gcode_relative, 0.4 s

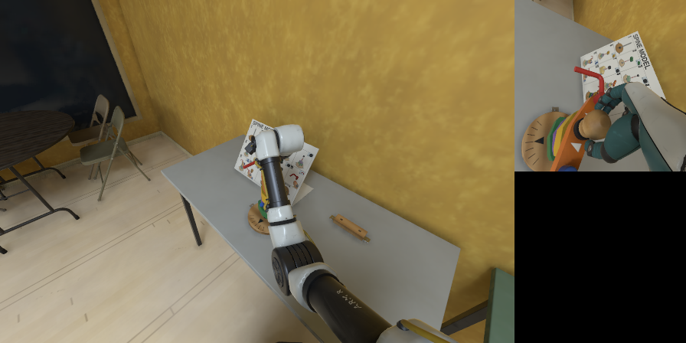R 624 -208 260, -1 -1 -100, 100 -2 -1, 48, tips 15 15 124, 24 78 125, 7 78 125, -10 41 65, -22 40 58. Base. Camera 84 -23 722, 76 -19 -62, -24 -97 0

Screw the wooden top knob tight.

G91 G1 X0.5 Y-0.1 Z-0.5 A0.5 B-0.2 C43.4 S47.9
M100 (ring) 0.0 -1.0 0.1
M100 (little) 0.9 -0.1 1.2
